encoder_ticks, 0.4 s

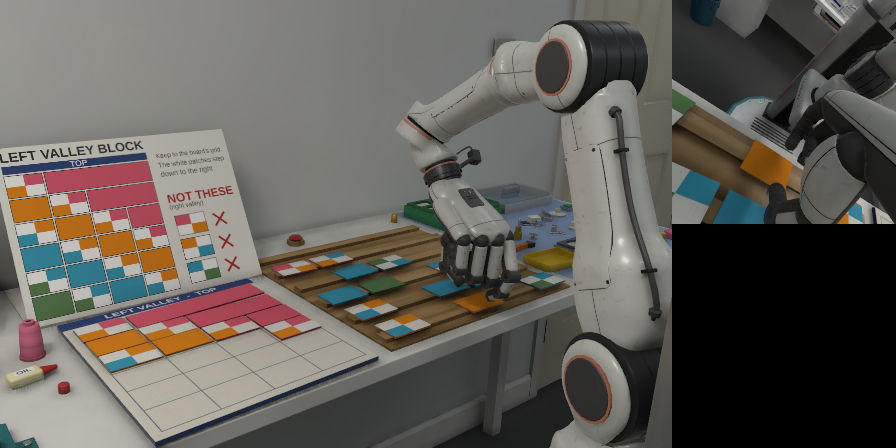R joints 19 16 99 -52 125 122, 429 -177 38, 3 2 -100, -100 6 -3, 33, tips 22 29 161, 22 104 162, 9 62 105, -14 57 94, -30 56 85. Torso joints 316. Base. Camera -243 666 479, 75 -60 -30, -62 -78 2
2261,2227,3170,1458,3470,3434,33,22,29,161,22,104,162,9,62,105,-14,57,94,-30,56,85,316,0,0,2048

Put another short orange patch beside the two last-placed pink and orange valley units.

2268,2230,3170,1449,3465,3436,33,21,29,161,22,104,162,9,62,106,-14,57,94,-30,56,85,316,0,0,2048
